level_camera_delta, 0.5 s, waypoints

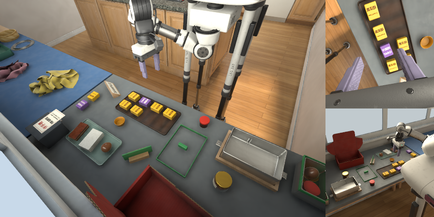R -74 394 549, 2 100 -9, -67 -5 -74, 62. Base. Camera 1470, -5 75 65, 100 7 0

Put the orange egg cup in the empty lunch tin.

R374631402527466531500
